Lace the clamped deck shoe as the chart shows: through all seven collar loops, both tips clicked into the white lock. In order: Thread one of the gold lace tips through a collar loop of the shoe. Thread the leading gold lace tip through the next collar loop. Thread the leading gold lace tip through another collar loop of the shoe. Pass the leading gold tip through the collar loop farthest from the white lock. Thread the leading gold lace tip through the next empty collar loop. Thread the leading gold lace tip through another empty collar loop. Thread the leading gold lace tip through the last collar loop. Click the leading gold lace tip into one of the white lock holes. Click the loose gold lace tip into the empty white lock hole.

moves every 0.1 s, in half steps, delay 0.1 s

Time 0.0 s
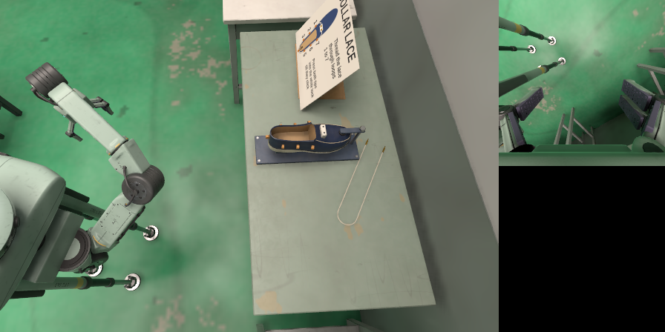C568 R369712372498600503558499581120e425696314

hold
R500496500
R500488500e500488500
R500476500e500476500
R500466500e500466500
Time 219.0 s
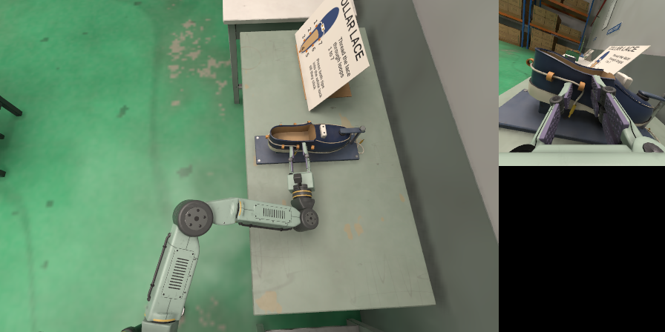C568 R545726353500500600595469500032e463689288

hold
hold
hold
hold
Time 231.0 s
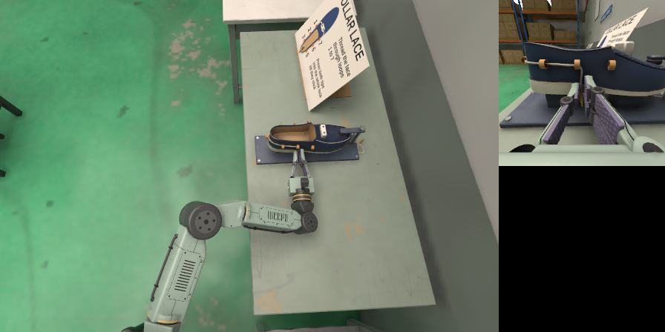C568 R546735352500501600600500500010e468689287

R500508500
R501508502
hold
hold
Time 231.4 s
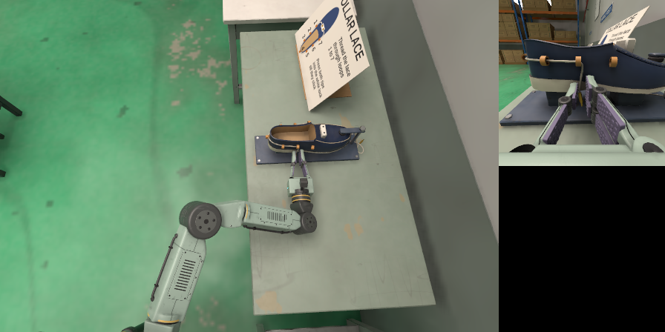C568 R546736352500501600600500500012e468690287

hold
hold
R502496501
R504492499500500500506
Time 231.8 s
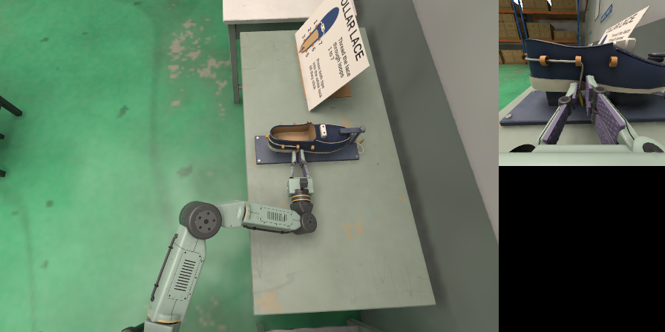C568 R546736352500501600600500500012e468690287

R504490499
hold
R500500500
hold
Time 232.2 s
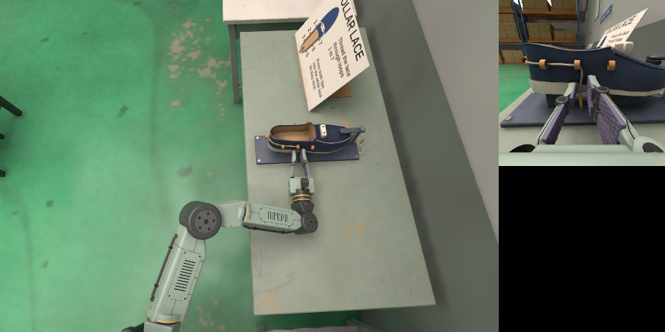C568 R546735352500501600600500500018e468689287

hold
hold
hold
hold
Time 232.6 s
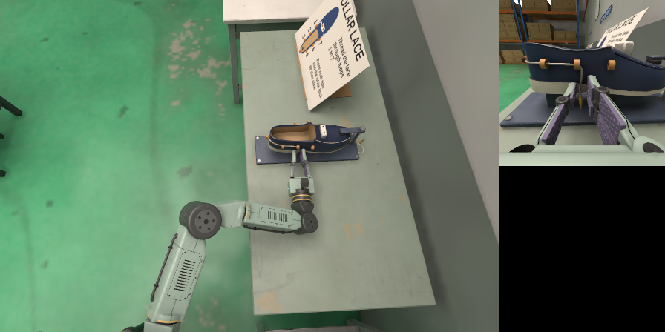C568 R546735352500501600600500500018e468689287

hold
hold
hold
hold
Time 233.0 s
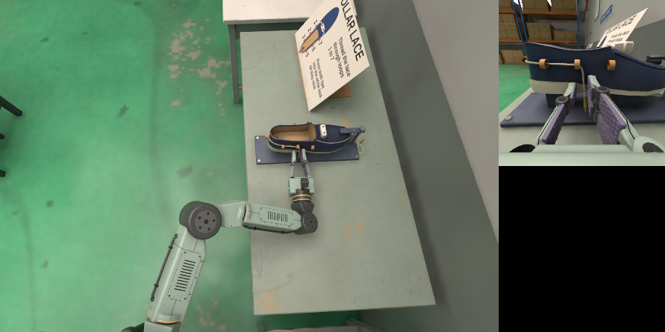C568 R546735352500501600600500500018e468689287

hold
hold
hold
hold
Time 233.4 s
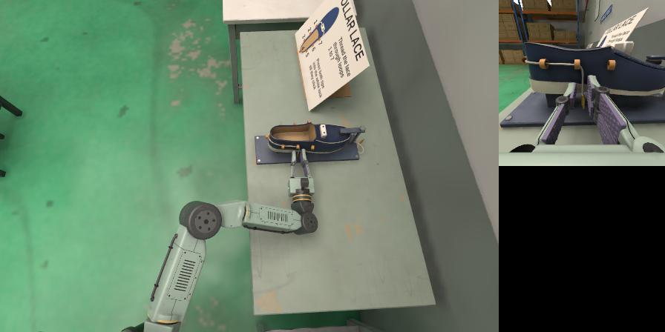C568 R546735352500501600600500500018e468689287

hold
hold
hold
hold
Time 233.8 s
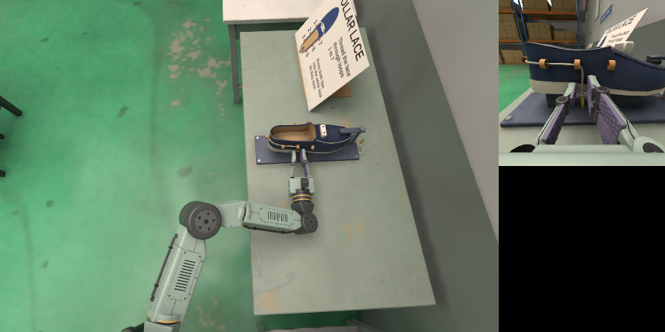C568 R546735352500501600600500500018e468689287

hold
hold
hold
hold
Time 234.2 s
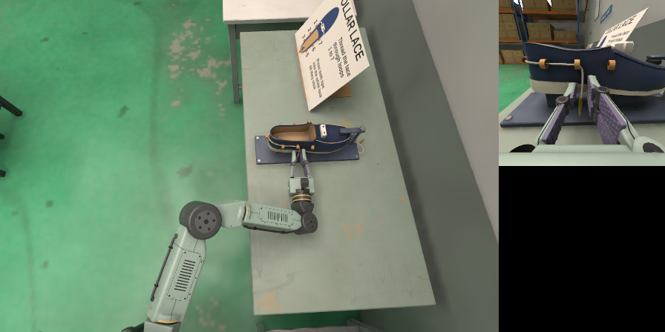C568 R546735352500501600600500500018e468689287

hold
hold
hold
hold
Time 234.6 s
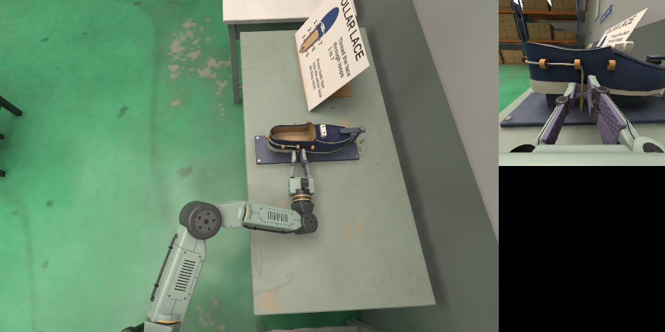C568 R546735352500501600600500500018e468689287

hold
hold
hold
hold
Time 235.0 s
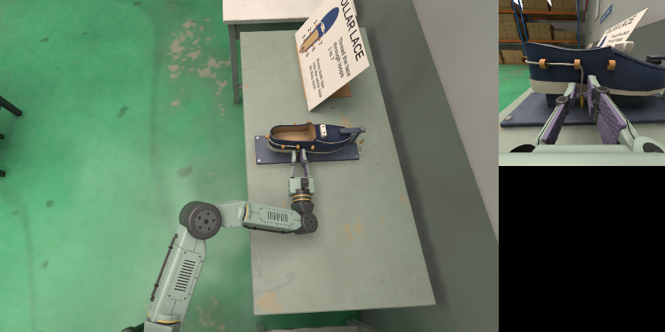C568 R546735352500501600600500500018e468689287

hold
hold
hold
hold
